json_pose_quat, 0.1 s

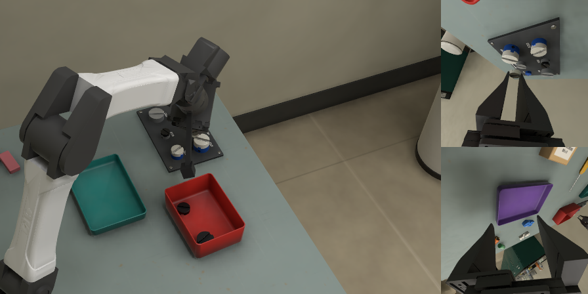R 231 -64 91, 26 53 -81, -35 83 44, 75. L 470 538 71, 37 47 -80, -81 59 -2, 18. Camera 38 -350 1120, 33 59 -74, 90 -42 6
{"right": {"position": [0.231, -0.064, 0.091], "rotation": [0.176, -0.140, 0.940, 0.258], "gripper": 0.075}, "left": {"position": [0.470, 0.538, 0.071], "rotation": [0.287, -0.432, 0.845, 0.133], "gripper": 0.018}}

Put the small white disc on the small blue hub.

{"left": {"position": [0.479, 0.581, 0.068], "rotation": [0.279, -0.412, 0.859, 0.123], "gripper": 0.015}}
